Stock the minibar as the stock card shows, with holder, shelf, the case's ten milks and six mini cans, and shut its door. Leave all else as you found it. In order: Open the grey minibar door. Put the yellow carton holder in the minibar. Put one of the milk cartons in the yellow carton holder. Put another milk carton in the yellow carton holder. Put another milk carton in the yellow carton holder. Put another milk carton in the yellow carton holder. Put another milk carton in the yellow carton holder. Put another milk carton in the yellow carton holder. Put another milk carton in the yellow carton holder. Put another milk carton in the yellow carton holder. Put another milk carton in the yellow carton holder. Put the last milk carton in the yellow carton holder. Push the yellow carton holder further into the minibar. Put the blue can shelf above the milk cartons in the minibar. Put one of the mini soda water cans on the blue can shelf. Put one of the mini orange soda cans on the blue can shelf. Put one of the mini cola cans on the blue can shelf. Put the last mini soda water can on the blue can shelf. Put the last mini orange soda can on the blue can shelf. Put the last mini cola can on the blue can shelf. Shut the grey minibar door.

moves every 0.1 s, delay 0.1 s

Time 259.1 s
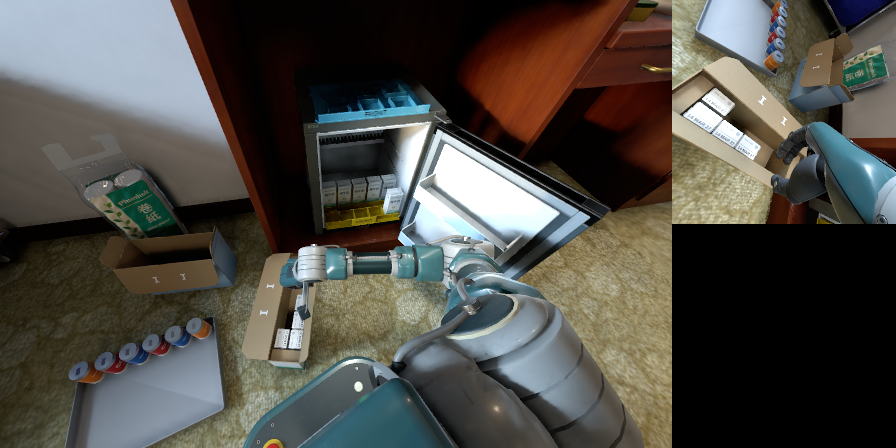C553 R472675324527593523404524515020t515528624i524564625m506563625r490540567l478539560e563612307 E468552

R496547496t500504500i500497500
R500531500500500500500t500507498i499497499m500496499r500501499l501500499
R501511500t501517494i499492497m500491496r500500497l501500497
Rt500501500i500499500m500499500r500500499l501500500
Rt501507498i500497499m500498499r500500499l500500499
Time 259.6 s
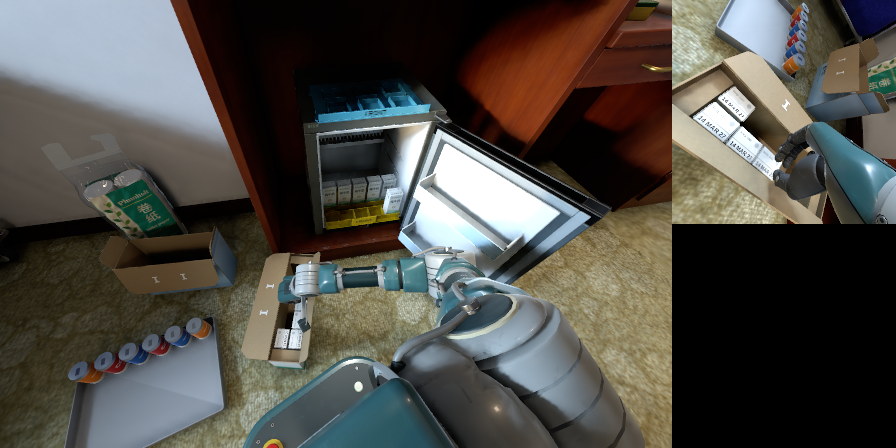C553 R468692322526594522403524508004t515538622i523558624m506557624r490540565l479539559e558617305 E468552

Rt499491504i501504502m500506503r500500502l500500502
hold
Rt499493502
R500500500m500501500
hold
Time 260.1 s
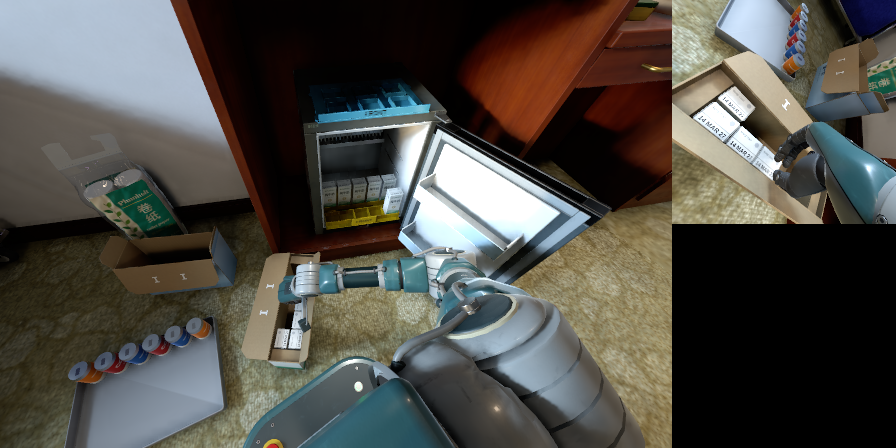C553 R468692322525594522403524508010t515535624i524559625m506560626r490540566l479539560e558617305 E468552

hold
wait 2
R499499500e501507491
Re502514481
Re501517477
R500500500501500500500e500516476
